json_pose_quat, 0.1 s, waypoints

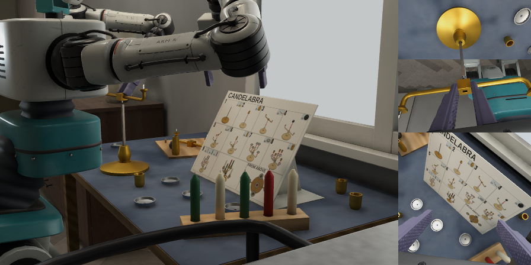R 428 -235 306, 34 19 -92, 48 -88 0, 128. L 344 197 248, -60 -5 -80, 9 -100 0, 25. Base. Camera -299 -1094 401, 57 80 -19, 81 -58 0
{"right": {"position": [0.428, -0.235, 0.306], "rotation": [0.050, -0.949, -0.243, -0.193], "gripper": 0.128}, "left": {"position": [0.344, 0.197, 0.248], "rotation": [0.013, 0.947, 0.042, -0.319], "gripper": 0.025}, "base": [0.000, 0.000, 0.000]}

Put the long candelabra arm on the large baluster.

{"left": {"position": [0.344, 0.197, 0.244], "rotation": [0.019, 0.947, 0.049, -0.317], "gripper": 0.000}}
